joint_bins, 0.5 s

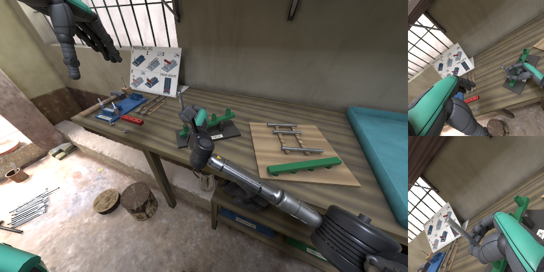R joints 57 5 -69 94 -27 -57 150, 585 192 981, 53 83 -16, 85 -53 7, 7, tips 15 34 124, 23 57 125, 7 56 125, -11 43 56, -22 42 51. L joints 129 76 -74 113 91 -98 37, 439 312 1181, 0 0 -100, -100 0 0, 96, tips 15 12 123, 21 -106 124, 4 -106 125, -13 -107 122, -28 -104 102. Torso joints 204. Base. Camera 164 19 1259, 73 18 -66, 20 -98 -4

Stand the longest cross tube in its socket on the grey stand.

127 129 124 124 124 130 135 0 128 128 128 128 128 128 128 128 128 128 128 128 128 128 128 128 128 128 128 128 128 128 255 128 128 128 128 128 128 128 128 128 128 128 128 128 128 128 128 128 128 128
